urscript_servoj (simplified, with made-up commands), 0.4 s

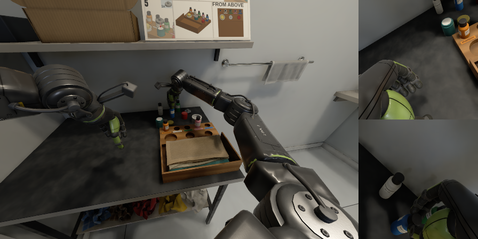R joints 89 45 -74 65 62 -71 34, 664 -367 83, 1 0 -100, 97 -24 1, 13, tips 15 33 124, 24 62 125, 6 61 125, -9 40 58, -21 40 52. L joints 130 15 -109 101 -79 61 -108, 439 -46 160, -16 -6 -99, -96 25 14, 46, tips 15 -16 124, 21 -77 125, 4 -78 125, -13 -78 122, -28 -80 109. Torso joints 239. Base. Head -33 35. Camera 96 -50 445, 68 -45 -58, -55 -84 0
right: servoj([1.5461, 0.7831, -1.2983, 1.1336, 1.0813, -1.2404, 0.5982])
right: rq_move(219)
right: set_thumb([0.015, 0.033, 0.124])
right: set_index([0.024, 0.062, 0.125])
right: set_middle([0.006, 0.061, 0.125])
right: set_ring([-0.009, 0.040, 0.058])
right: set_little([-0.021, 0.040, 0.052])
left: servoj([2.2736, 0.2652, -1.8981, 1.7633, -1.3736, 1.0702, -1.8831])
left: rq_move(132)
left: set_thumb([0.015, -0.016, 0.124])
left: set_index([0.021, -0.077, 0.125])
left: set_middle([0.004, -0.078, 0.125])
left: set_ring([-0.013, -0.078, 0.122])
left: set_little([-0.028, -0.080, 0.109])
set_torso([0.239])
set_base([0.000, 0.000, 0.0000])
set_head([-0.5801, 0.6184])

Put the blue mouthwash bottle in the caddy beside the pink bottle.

right: servoj([1.5731, 0.8225, -1.2740, 1.1989, 1.0959, -1.2816, 0.6034])
right: rq_move(255)
right: set_thumb([0.016, 0.045, 0.121])
right: set_index([0.023, 0.056, 0.123])
right: set_middle([0.006, 0.054, 0.123])
right: set_ring([-0.010, 0.041, 0.056])
right: set_little([-0.021, 0.042, 0.050])
left: servoj([2.2741, 0.2654, -1.8980, 1.7642, -1.3737, 1.0703, -1.8823])
left: set_index([0.021, -0.078, 0.125])
left: set_ring([-0.013, -0.077, 0.122])
left: set_little([-0.028, -0.079, 0.109])
set_base([0.000, 0.000, 0.0001])
set_head([-0.5784, 0.6184])
